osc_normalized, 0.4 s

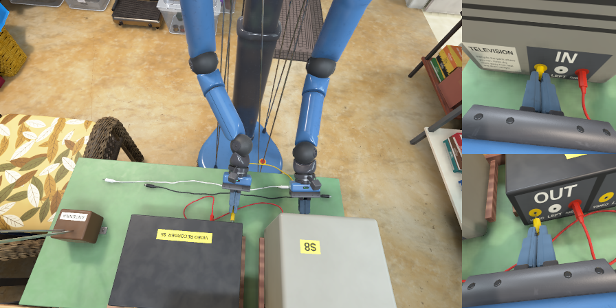R 556 -69 53, 80 -6 -59, -8 -100 0, 5. L 572 178 54, 84 8 -54, 0 -99 -14, 5. Base. Camera 770 -111 872, -46 3 -89, -3 100 5

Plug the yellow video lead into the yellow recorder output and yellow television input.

[0.055, -0.002, -0.001, 0.015, -0.008, 0.000, 1.00, 0.009, 0.000, 0.000, 0.000, 0.000, 0.000, 1.00, 0.000, 0.000, 0.000]
